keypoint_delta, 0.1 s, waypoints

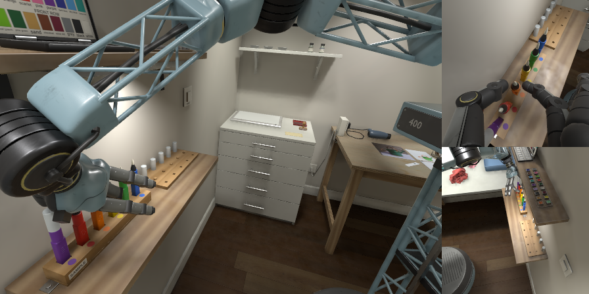R -261 325 406, -18 75 64, 98 6 20, 27, tips 0 -26 176, 30 120 160, 0 24 178, -30 122 159. Base. Camera 443, 3 41 91, 100 -7 0

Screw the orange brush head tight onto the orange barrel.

R529490531451511435444530448t500500500i500504496m500500500r500501499 B500500501
